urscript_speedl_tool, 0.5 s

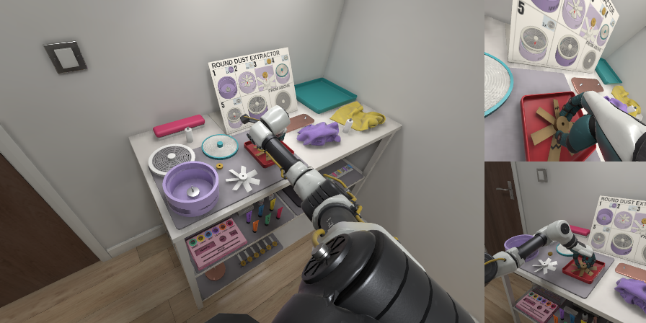R 128 590 699, 0 100 0, 24 0 97, 25, tips 15 27 124, 24 68 125, 6 67 125, -10 42 56, -22 42 51. Base. Head -47 42. Camera 1425, 3 69 72, 100 -4 0

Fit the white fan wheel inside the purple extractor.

speedl(in_tool([-0.001, -0.001, 0.000, 0.00, 0.00, 0.00]), a=5)
rq_move(152)
set_thumb([0.000, -0.014, 0.000])
set_index([0.000, 0.013, 0.000])
set_middle([0.000, 0.013, 0.000])
set_ring([0.001, -0.003, 0.014])
set_little([0.002, -0.005, 0.013])
set_base([0.000, 0.000, 0.000])
set_head([0.00, 0.00])
